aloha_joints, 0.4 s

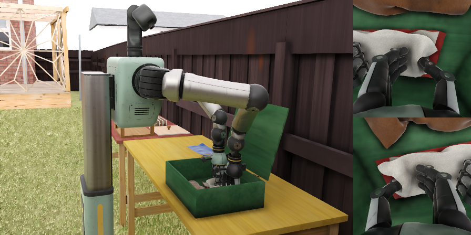R joints 84 27 -120 99 -54 -9 71, 471 -117 38, 1 8 -100, 3 100 8, 24, tips 0 -25 145, 23 17 148, 0 17 148, -23 20 148. L joints 86 11 -122 91 -54 -3 78, 473 24 39, -1 -7 -100, 2 100 -7, 28, tips 0 27 145, 23 -18 148, 0 -19 148, -23 -18 148. Torso joints 850. Base. Camera -257 -1355 634, 34 92 -18, 94 -34 1
[1.501, 0.189, -2.127, 1.582, -0.937, -0.059, 1.369, 0.22, 0.000, 0.027, 0.145, 0.023, -0.018, 0.148, 0.000, -0.019, 0.148, -0.023, -0.018, 0.148, 1.475, 0.469, -2.093, 1.725, -0.944, -0.151, 1.245, 0.19, 0.000, -0.025, 0.145, 0.023, 0.017, 0.148, 0.000, 0.017, 0.148, -0.023, 0.020, 0.148, 0.850, 0.000, 0.000, 0.000]

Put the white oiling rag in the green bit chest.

[1.502, 0.171, -2.136, 1.574, -0.963, -0.065, 1.381, 0.54, 0.000, 0.044, 0.145, 0.023, -0.042, 0.146, 0.000, -0.042, 0.147, -0.023, -0.042, 0.147, 1.478, 0.449, -2.100, 1.714, -0.974, -0.154, 1.260, 0.55, 0.000, -0.044, 0.144, 0.023, 0.041, 0.147, 0.000, 0.042, 0.147, -0.023, 0.042, 0.147, 0.850, 0.000, 0.000, 0.000]
